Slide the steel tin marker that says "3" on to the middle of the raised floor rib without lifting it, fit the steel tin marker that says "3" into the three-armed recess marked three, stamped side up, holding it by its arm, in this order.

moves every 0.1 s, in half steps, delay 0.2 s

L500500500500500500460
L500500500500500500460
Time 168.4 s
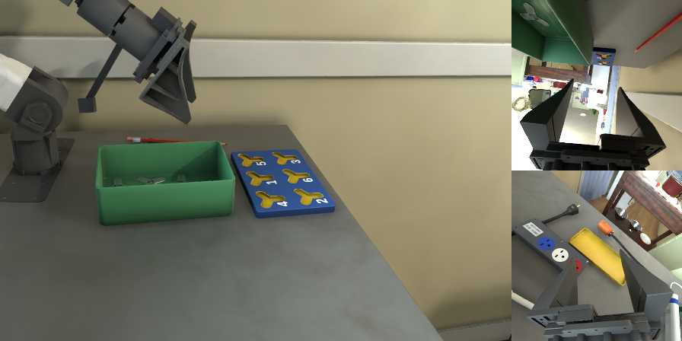C530 R500566252569547555572450452075 L480569416583556502500497600075

L500500500500500500460
L500500500500500500460
L500500500500500500469
hold
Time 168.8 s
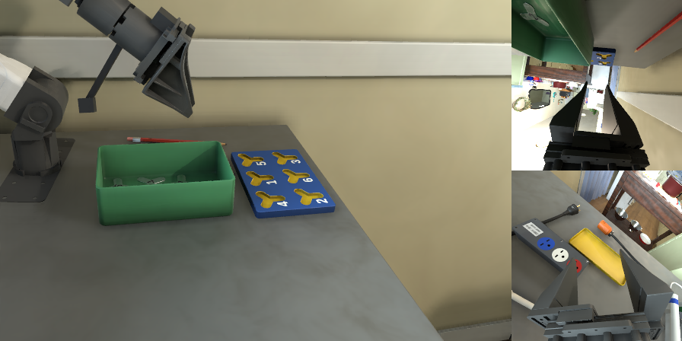C530 R500566252569547555572450452075 L480569416583556502500497600020

hold
L505500493497496514500
L508498484496492528500
L513494473494486543500
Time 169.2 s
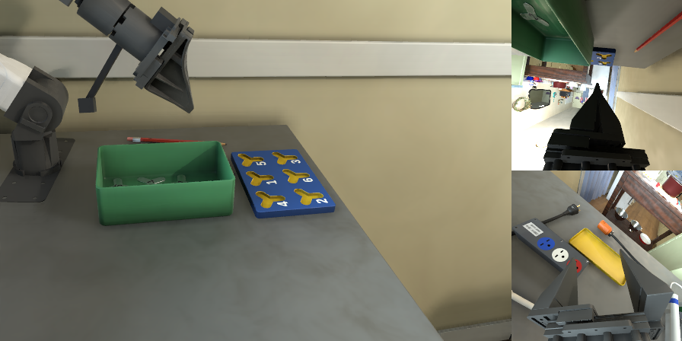C530 R500566252569547555572450452075 L480569416583556502500497600000

L508498467493482551500
L499506463493478557500
L486510463494476560500
L475516460493476562500
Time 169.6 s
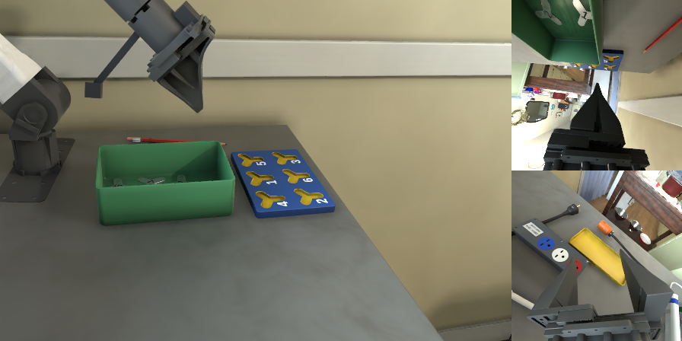C530 R500566252569547555572450452075 L485567410572569500500500600000

L464520459493476564500
L453522456493476564500
L445522453490478565500
L436522454490480565500
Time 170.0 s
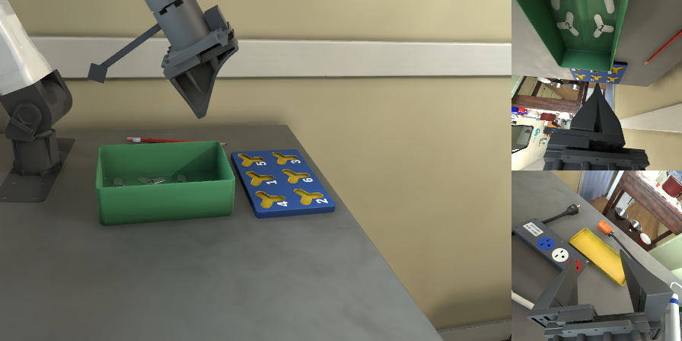C530 R500566252569547555572450452075 L486568403552586501493503600000

L434522455490480565500
L427522455491480563500
L427522455491480563500
L430520458490482558500
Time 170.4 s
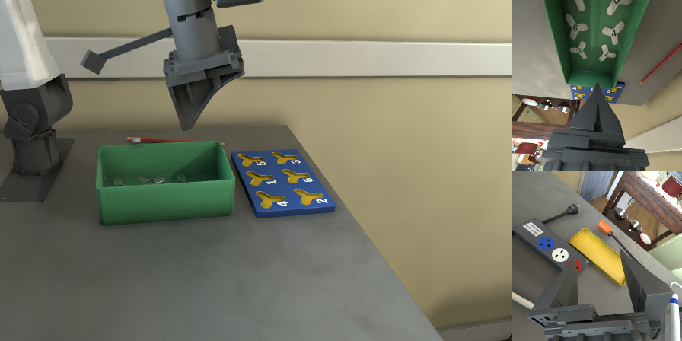C530 R500566252569547555572450452075 L480571396526597501485503599000

L438516461491482557500
L449510470491486546500
L460504476493488536500
L472500483495492524500
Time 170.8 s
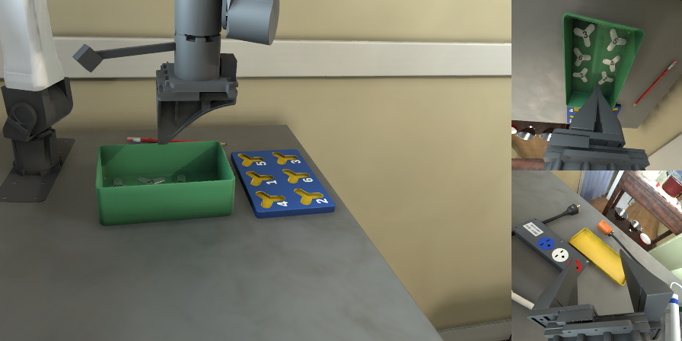C530 R500566252569547555572450452075 L472575391499600499477501597000

hold
hold
hold
hold
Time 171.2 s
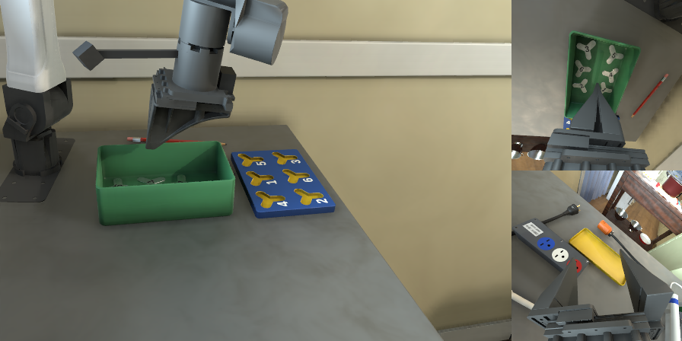C530 R500566252569547555572450452075 L469576389487599497474500597000

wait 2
L492508482490498498500
L488516465482498495500
L475530448473498492500
L468538432466500489500
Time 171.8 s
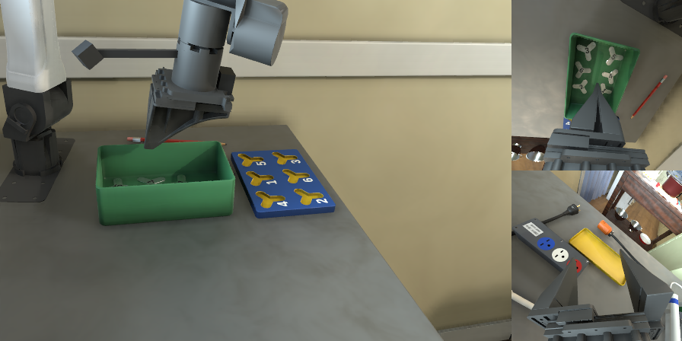C530 R500566252569547555572450452075 L468576388486599496474500596000

L466544431466500489500
L471548435468500490500
L481554450
L490556464483498494500
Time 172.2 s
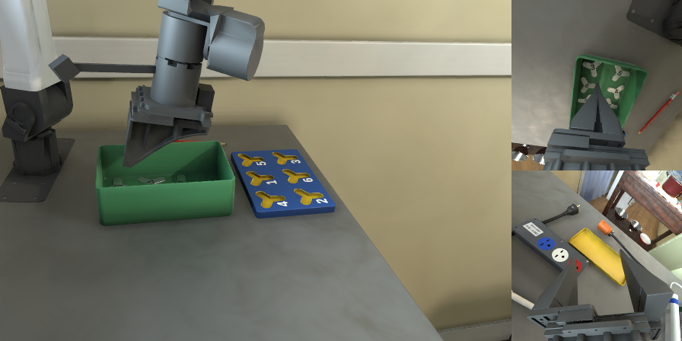C530 R500566252569547555572450452075 L461581382487598486475510596000

L499552476491498496500
L504544484
L504532491
L503522493497498497500
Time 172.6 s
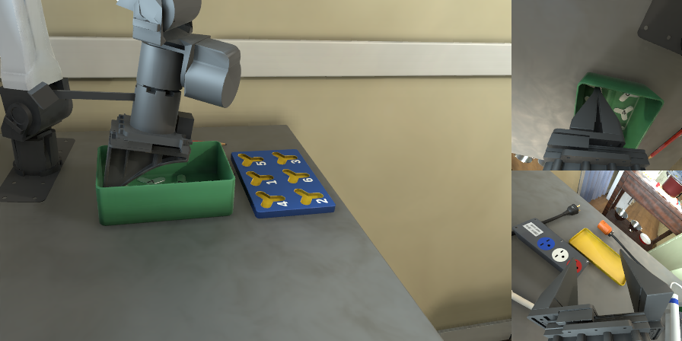C530 R500566252569547555572450452075 L456589377487597478476518595000

hold
L502506494
hold
L501502496497498501500
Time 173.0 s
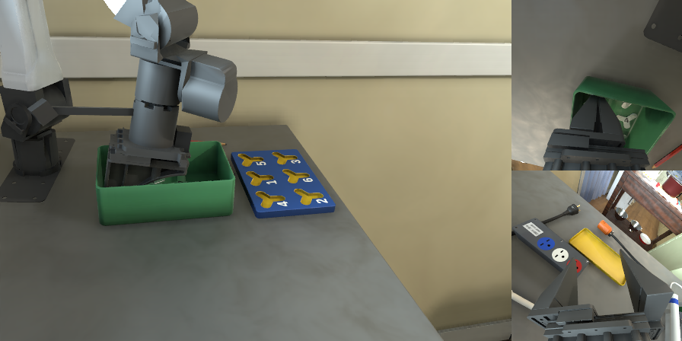C530 R500566252569547555572450452075 L456593377488597478476519595000

L501500496
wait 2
L501500492
L502504490
L502506490
L502508490
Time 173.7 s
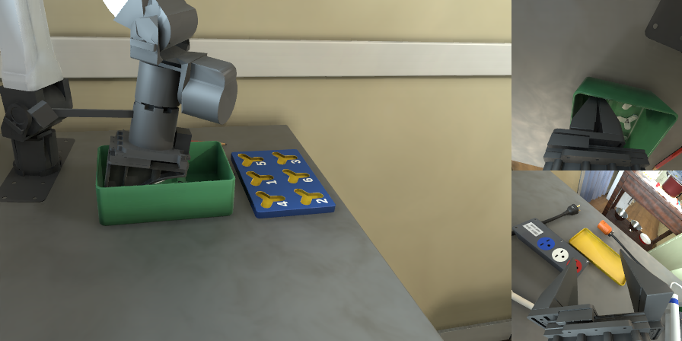C530 R500566252569547555572450452075 L456593377488597478476519595000

L501508492
hold
L504504495498496499500
L510500497498494499500
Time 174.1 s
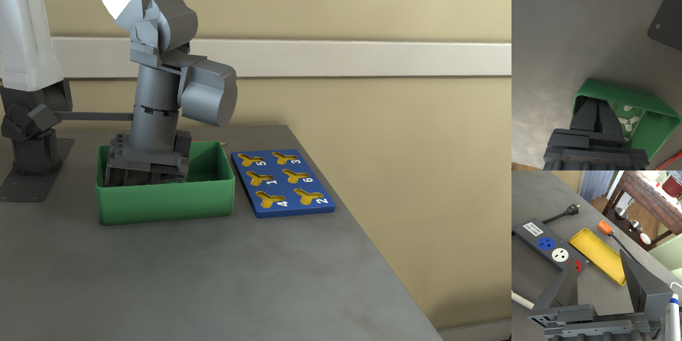C530 R500566252569547555572450452075 L456594376488597478476519595000

L513500499498490499500
L517500500500488500500
L518500509502486501500
L514500518507486503500
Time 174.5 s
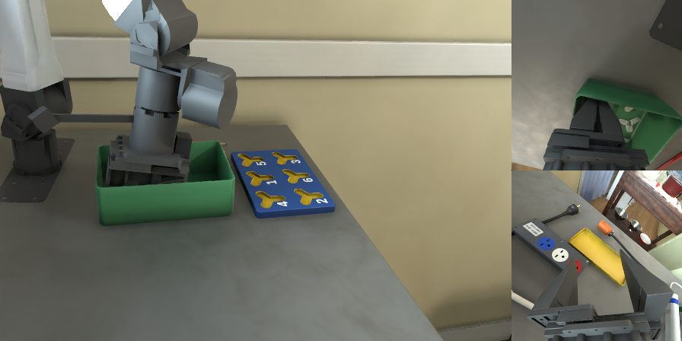C530 R500566252569547555572450452075 L457595376489597477474519595000

L511502528510488502500
L508502535512492502500
L505504536515496501500
L506502534515500501500
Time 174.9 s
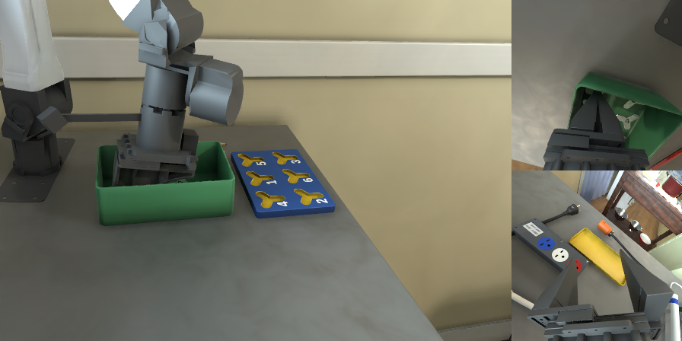C530 R500566252569547555572450452075 L459595378489597478468518593000

L504502527
L504502523509506499500
hold
L500502511504504500500
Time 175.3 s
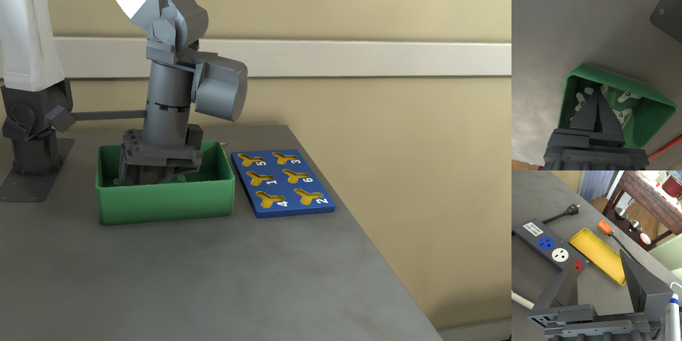C530 R500566252569547555572450452075 L460595382490598482465513593000

hold
hold
hold
hold
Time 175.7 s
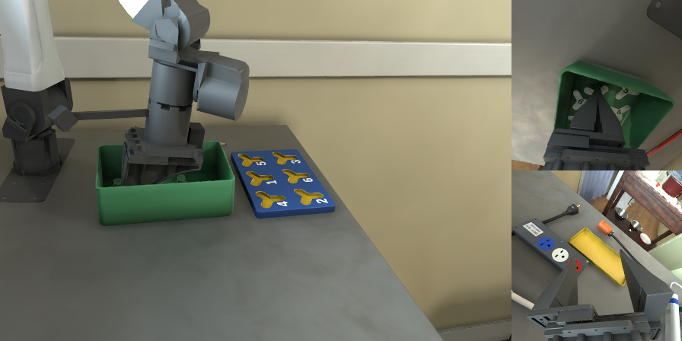C530 R500566252569547555572450452075 L461595383490598484467512594000

L505500510504504501500
L508502518506508500500
L510500525509510499500
L510500530511514498500
L509500531511514498500
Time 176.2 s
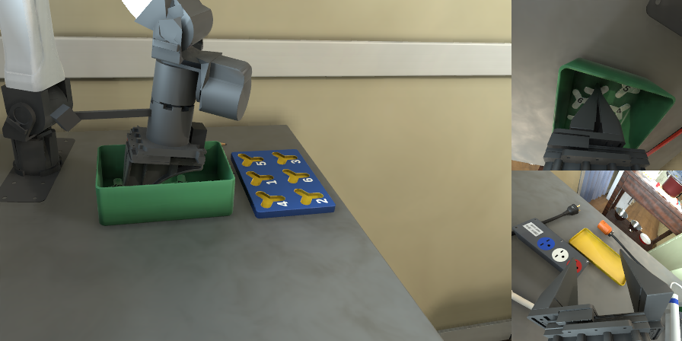C530 R500566252569547555572450452075 L461595384489598485467511594000

L509500531511514500500
L507500526511510500500
L505500519
L503500514
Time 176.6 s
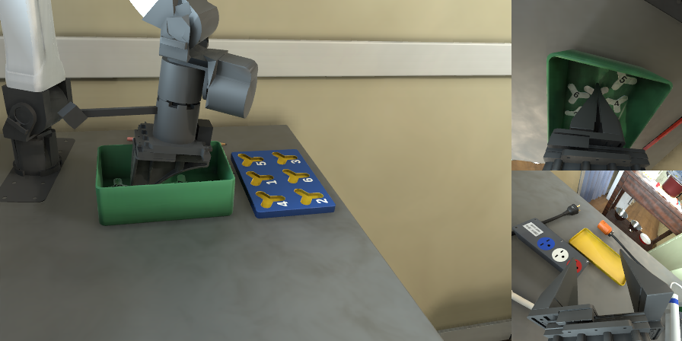C530 R500566252569547555572450452075 L463595387490599489472508596000

hold
hold
hold
hold
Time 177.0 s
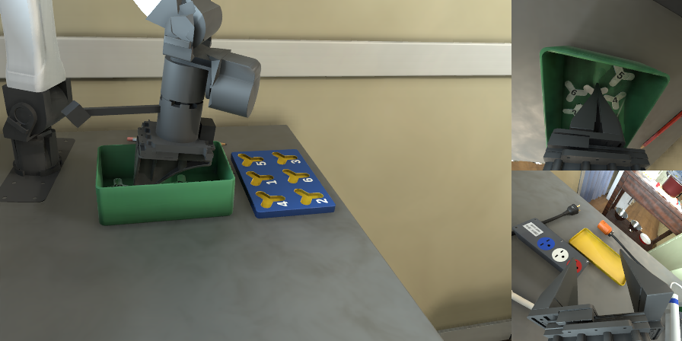C530 R500566252569547555572450452075 L464595389490599491474506596000

hold
L508500507503502499500
L514502508501502496500
L520502510502502494500
L522502510503502493500
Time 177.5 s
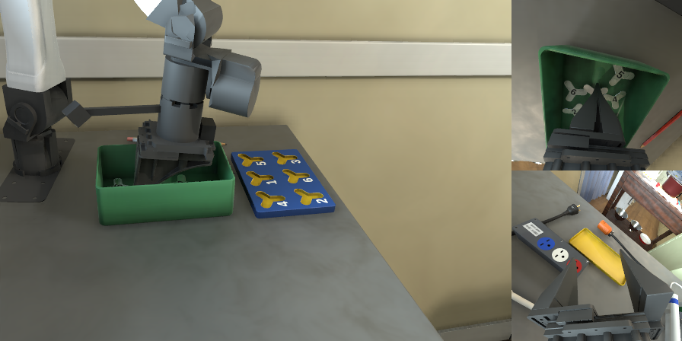C530 R500566252569547555572450452075 L464595389490599492474505596000

L522502509
hold
L513502505
hold
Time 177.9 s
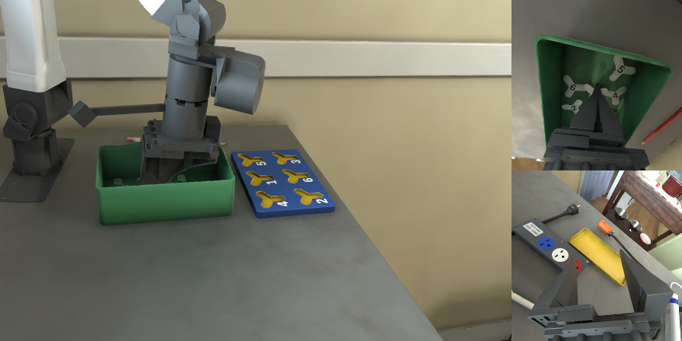C530 R500566252569547555572450452075 L466595390492599492474505596000

hold
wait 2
L511502504503498497500
L516502504504498495500
L521502508505498493500
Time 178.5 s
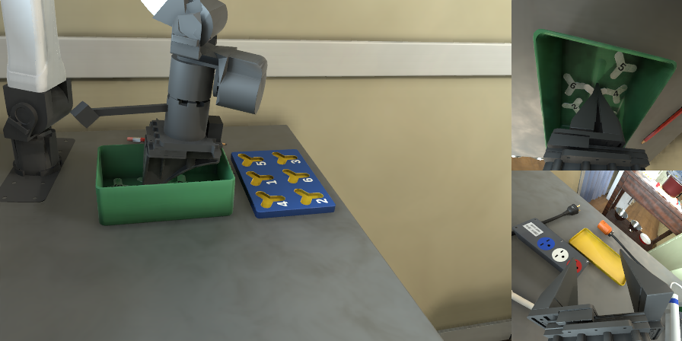C530 R500566252569547555572450452075 L467595390493599492474505596000

L522502509
L521502508502500494500
L517502506
L513502505
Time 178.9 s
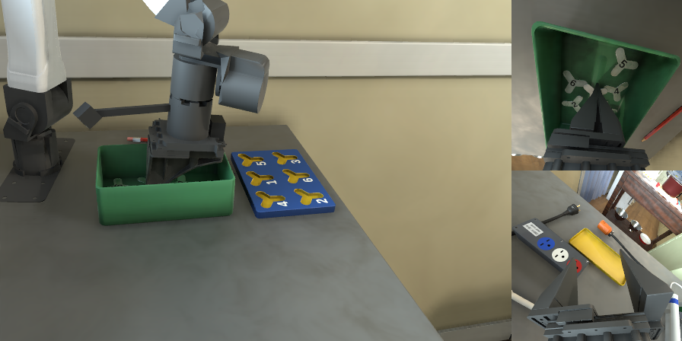C530 R500566252569547555572450452075 L469595391494600494474505596000

hold
hold
hold
hold
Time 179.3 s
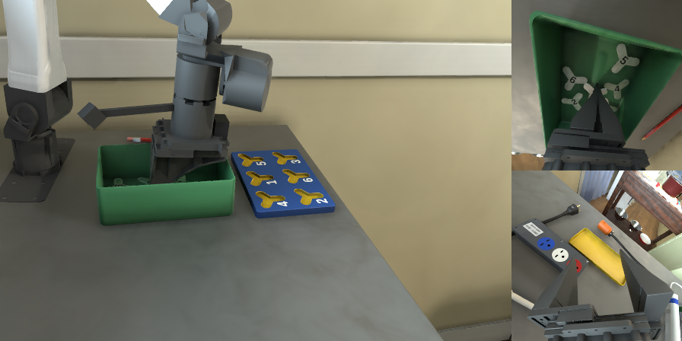C530 R500566252569547555572450452075 L470595391494600494473505596000

L506494502503502497500
L506486502505504493500
L518486505505508481500
L531488508508514469520
L541494509509518459500
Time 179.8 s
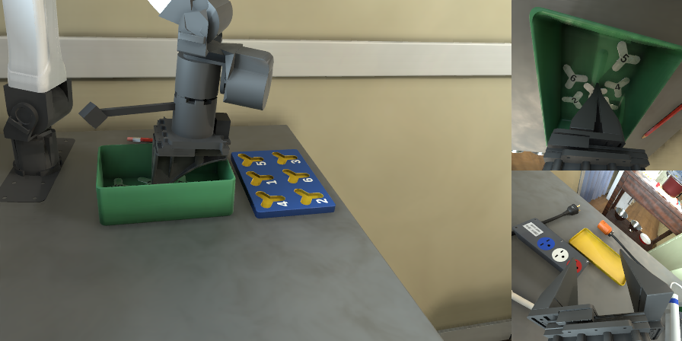C530 R500566252569547555572450452075 L470594391496600494474505597000

L550498510512520453500
L552498509512520453500
L548498508511518455500
L538500506509514465500
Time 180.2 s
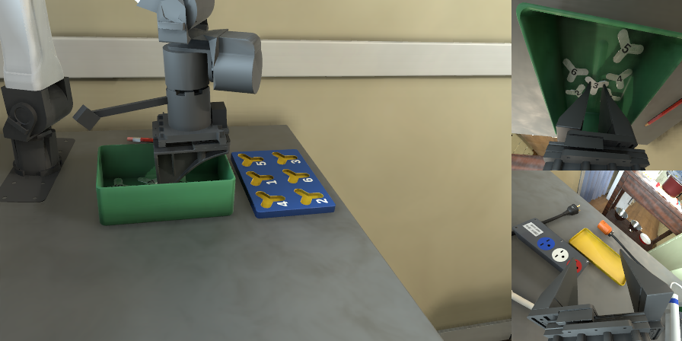C530 R500566252569547555572450452075 L474593392512599497482505598020

L526502506507510477500
L518502505
L512500502503504493500
hold
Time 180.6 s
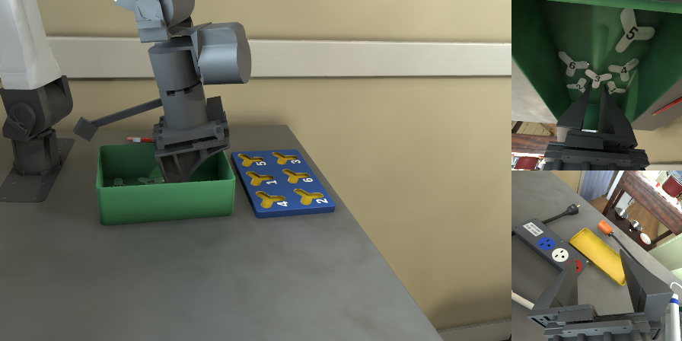C530 R500566252569547555572450452075 L477593392526597499489504599020

L506500502
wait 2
L508504501501500498500
L513508499501498498500
L511510498
L511508498
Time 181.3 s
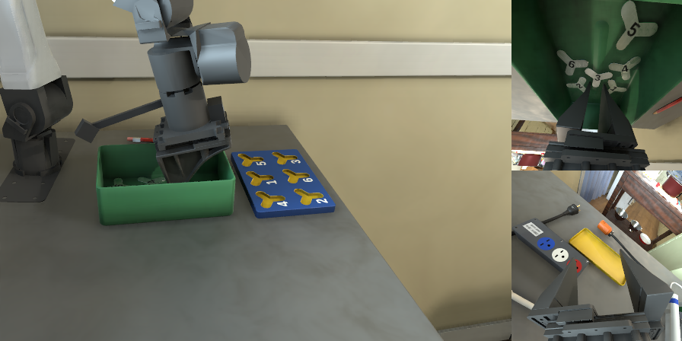C530 R500566252569547555572450452075 L478593392528596499490504599020

L509504499
hold
hold
hold
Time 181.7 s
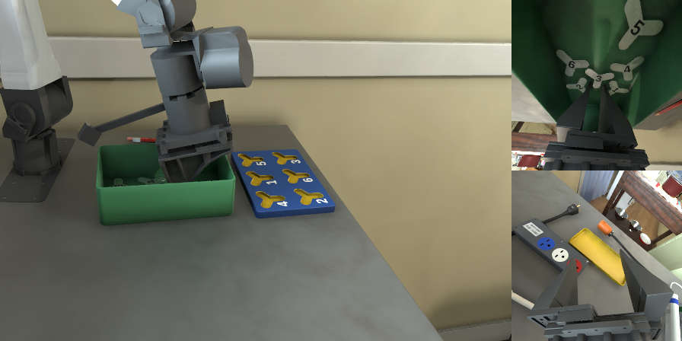C530 R500566252569547555572450452075 L479594392527596499490504599020

hold
L504502501501498498489
hold
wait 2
L500498500
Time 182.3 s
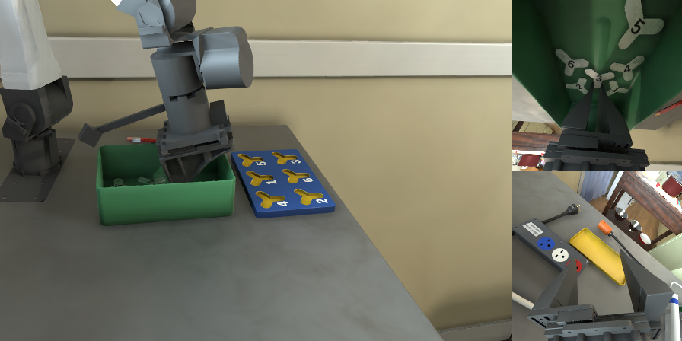C530 R500566252569547555572450452075 L479594392528596499490504599011

L497492503502498501497
L494482504501500503500
L493472508502500505500
L496458511502502507500
L501444513500504506500
L507440516
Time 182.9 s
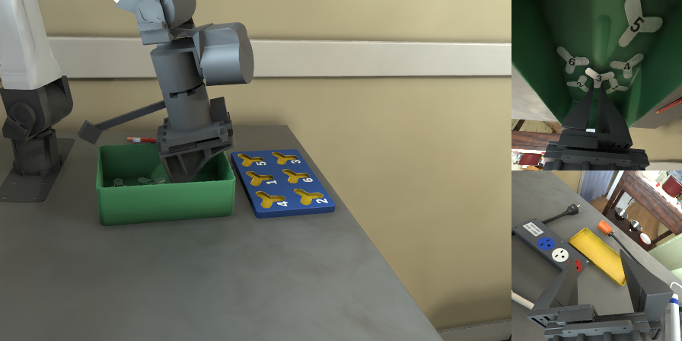C530 R500566252569547555572450452075 L479593392528596499490504599011

L509444516
L506458513500504506500
L499476508500504504500
L494490504
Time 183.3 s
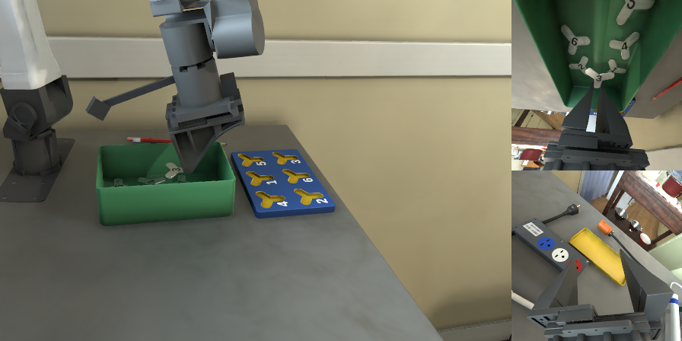C530 R500566252569547555572450452075 L483584394529596499489504599011

L493498502499502504500
hold
hold
hold
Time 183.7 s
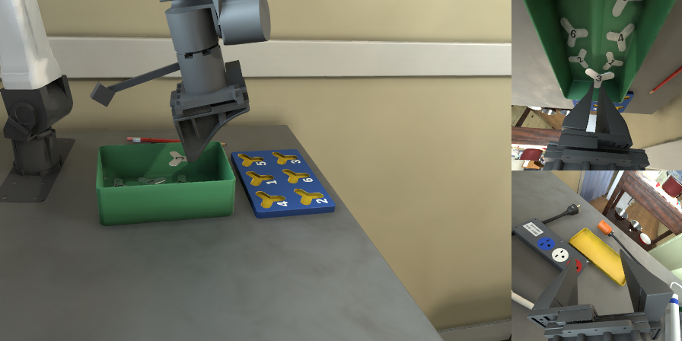C530 R500566252569547555572450452075 L483581395528596499490504599011

L512488509501502498500
L530476522503500493500
L560466540504498484500
L584462554502496477500
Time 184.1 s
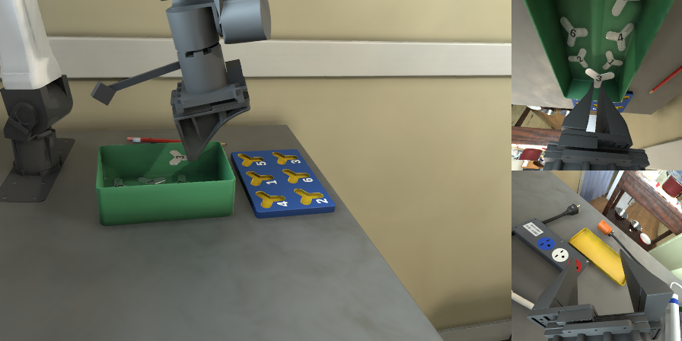C530 R500566252569547555572450452075 L484580396528596499489504599011

L603468567504496474500
L616478572504496472500
L619490576504498472500
L617500575504498474500
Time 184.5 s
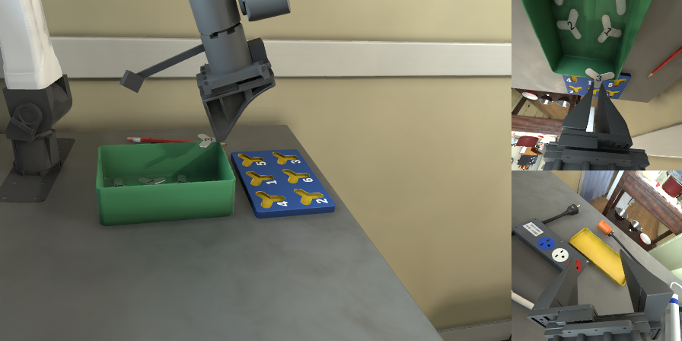C530 R500566252569547555572450452075 L495576404537593502485504599011

L610514570504500478500
L603524565503502482500
L597536559
L591542554502504488500
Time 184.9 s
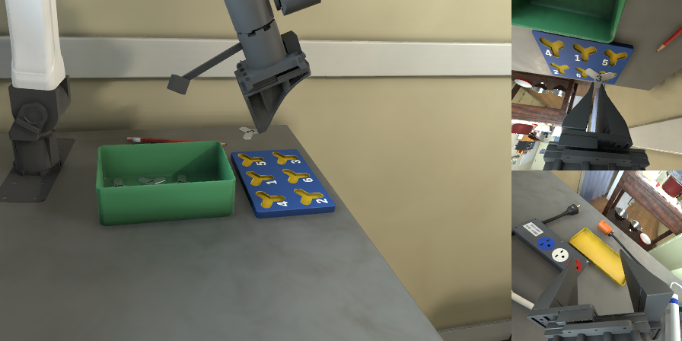C530 R500566252569547555572450452075 L510577416545589506481503598011

L575542544502504490500
L557540535501502492500
L537530521500502496500
L522522510
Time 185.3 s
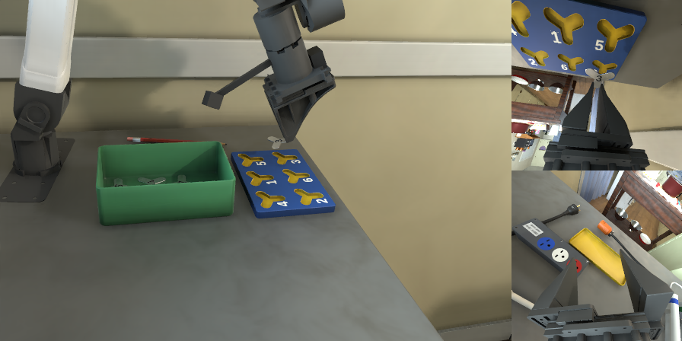C530 R500566252569547555572450452075 L521584424547588507481503598011

L512512502
hold
hold
L504502500
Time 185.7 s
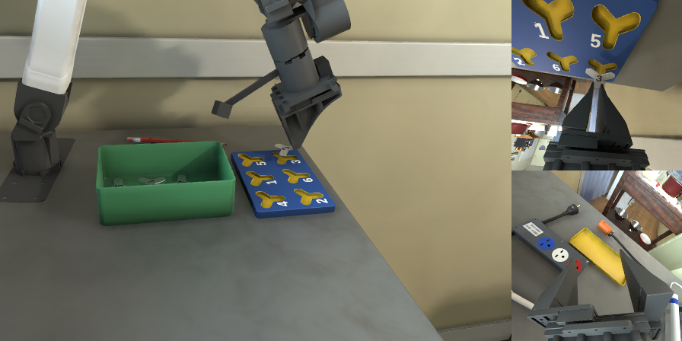C530 R500566252569547555572450452075 L524587426547588507480503598011

hold
L504502500500502500500
hold
hold
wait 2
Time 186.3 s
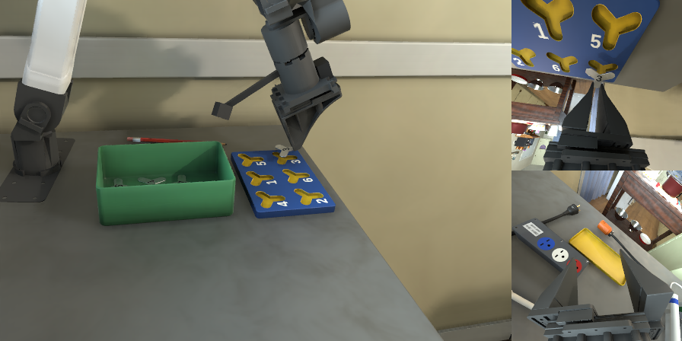C530 R500566252569547555572450452075 L524588426548588507481503598011

L501506503501498498500
L500510506501494496500
L499514508501492496500
L501512509
L505504508
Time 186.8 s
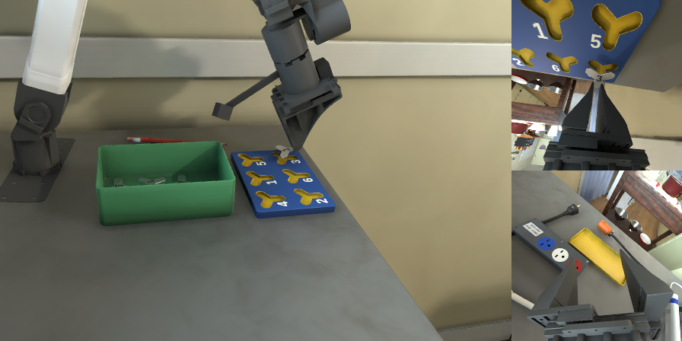C530 R500566252569547555572450452075 L523589426547588507480503598011

L506500507
L505498504501496496500
L505496504
hold
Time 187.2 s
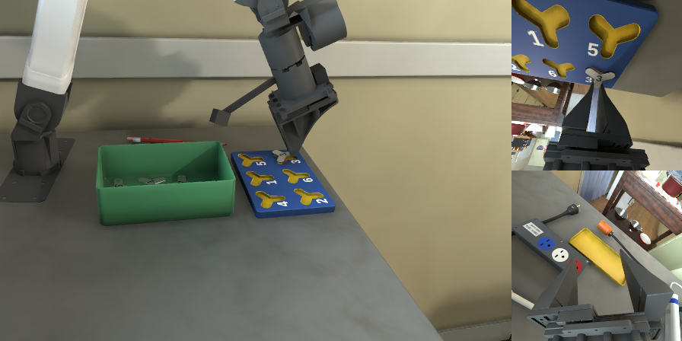C530 R500566252569547555572450452075 L523590427547588508478503598011

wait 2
L507494505
L509496505501496496500
L507502505
L505508504
L505510504501498498500
L503510503
hold
